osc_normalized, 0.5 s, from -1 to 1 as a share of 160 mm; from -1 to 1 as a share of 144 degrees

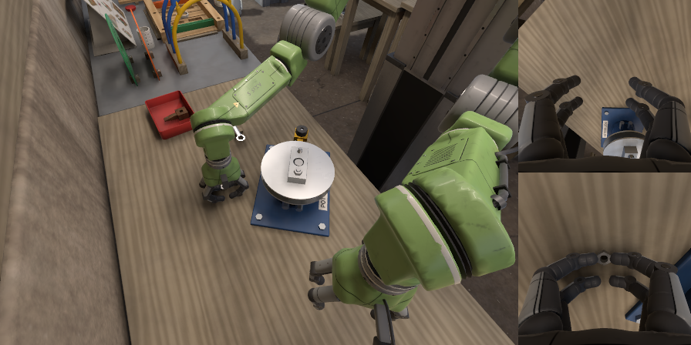R 528 -58 797, 0 0 -100, -98 20 0, 14, tips 19 -15 131, 18 15 131, -18 14 130, -18 -13 130. L 473 317 975, 0 0 -100, 78 -62 0, 69, tips 18 42 146, 18 -43 147, -18 -43 146, -18 43 146. Base. Camera 635 324 1416, -29 -52 -80, -87 49 0

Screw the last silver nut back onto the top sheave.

[0.000, 0.000, 0.000, 0.000, 0.000, 0.000, 0.72, 0.000, -0.019, 0.000, 0.000, 0.031, 0.001, 0.000, -0.046, 0.000, 0.000, 0.047, -0.001, 0.000, 0.000, 0.000, 0.000, 0.000, 0.000, -0.10, 0.000, 0.000, 0.000, 0.000, 0.000, 0.000, 0.000, 0.000, 0.000, 0.000, 0.000, 0.000, 0.000, 0.000, 0.000]
